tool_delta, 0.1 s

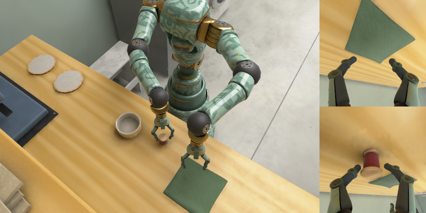R -29 813 406, 6 90 -43, 99 0 13, 38, tips 0 -25 96, 0 24 96. L 71 757 271, -4 91 -41, 99 0 -10, 54, tips 0 33 96, 0 -32 97. Camera 845, -5 83 56, 100 5 0

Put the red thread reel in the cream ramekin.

R500500503500500500505t500498500i500504500 L500500500500500500501t500500500i500500500
